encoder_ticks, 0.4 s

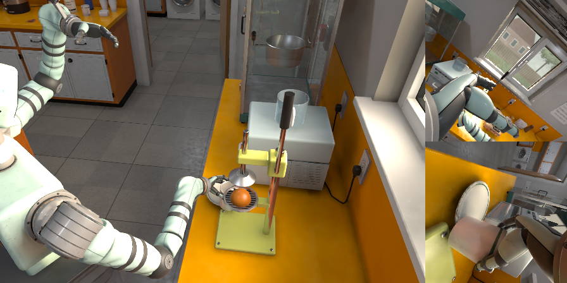R joints 26 16 -25 82 143 61 149, 596 -218 1016, 50 -66 -56, 79 61 -1, 69, tips 14 -2 105, 18 79 105, 4 80 105. L joints 78 48 -7 106 -95 84 -108, 336 56 1620, -46 -88 -13, -88 44 16, 81, tips 13 10 103, 18 -89 104, 3 -89 105. Torso joints 441. Camera -108 -762 1962, 59 52 -62, 66 -75 0
2348,2226,1765,2980,3670,2740,3742,69,14,-2,105,18,79,105,4,80,105,2931,2593,1973,3251,962,3004,816,81,13,10,103,18,-89,104,3,-89,105,441

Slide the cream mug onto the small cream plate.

2377,2185,1787,2928,3692,2693,3710,54,15,44,98,17,47,101,3,64,104,2931,2593,1974,3252,962,3003,818,81,13,10,103,18,-89,104,3,-89,105,441
